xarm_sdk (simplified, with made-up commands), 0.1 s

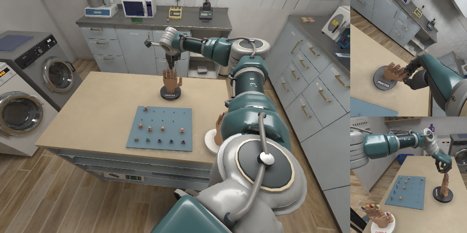R 604 -562 251, 1 -3 -100, 60 -80 3, 9, tips 15 35 124, 24 59 126, 6 58 125, -10 43 56, -22 42 51. Base. Camera 104 -61 714, 41 -44 -80, -73 -68 0
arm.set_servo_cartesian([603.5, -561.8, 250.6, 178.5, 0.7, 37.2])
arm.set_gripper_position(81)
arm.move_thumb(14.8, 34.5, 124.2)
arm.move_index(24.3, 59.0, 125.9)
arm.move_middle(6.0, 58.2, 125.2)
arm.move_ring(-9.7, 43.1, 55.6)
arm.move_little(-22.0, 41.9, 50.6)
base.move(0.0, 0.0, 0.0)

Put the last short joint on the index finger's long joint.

arm.set_servo_cartesian([609.5, -597.6, 255.4, 178.6, 0.7, 40.2])
arm.set_gripper_position(0)
arm.move_thumb(16.8, 48.2, 119.9)
arm.move_index(22.2, 49.4, 122.7)
arm.move_middle(5.8, 52.5, 123.0)
arm.move_ring(-9.8, 43.3, 55.5)
arm.move_little(-21.7, 41.9, 50.6)
base.move(0.0, -0.1, 0.0)
